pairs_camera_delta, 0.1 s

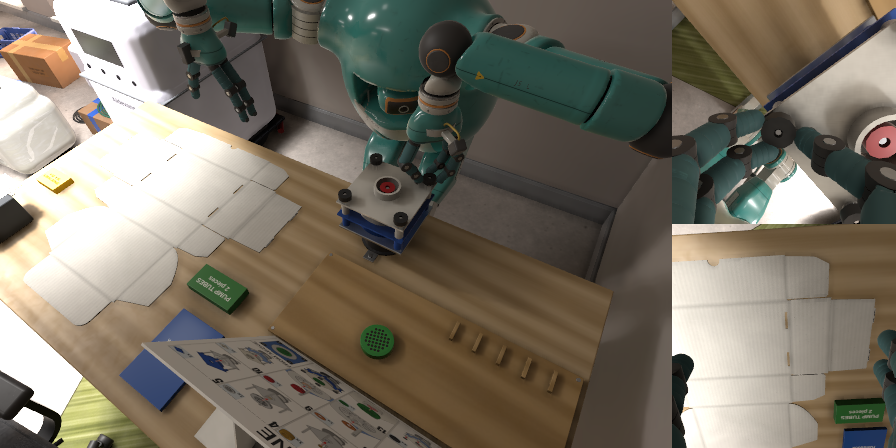R -232 -246 812, 7 64 76, 83 39 -40, 126, tips 0 -75 146, 12 74 147, -12 74 147. L 166 -90 736, 6 64 77, -96 25 -13, 16, tips 0 16 144, 12 -22 147, -12 -11 145. Base. Camera 1406, -7 -64 -77

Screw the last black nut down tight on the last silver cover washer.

R: position x=+0 y=+1 z=-1 rotation rx=+0.1 ry=+0.0 rz=+0.0 | L: position x=+2 y=+3 z=-3 rotation rx=-0.2 ry=+0.0 rz=-0.1 grip=+15 thumb thumb_x=+0 thumb_y=+9 thumb_z=+0 index index_x=+0 index_y=-7 index_z=-1 middle middle_x=+0 middle_y=-14 middle_z=+0 | base forward=+0 left=+0 turn_left=+0.0
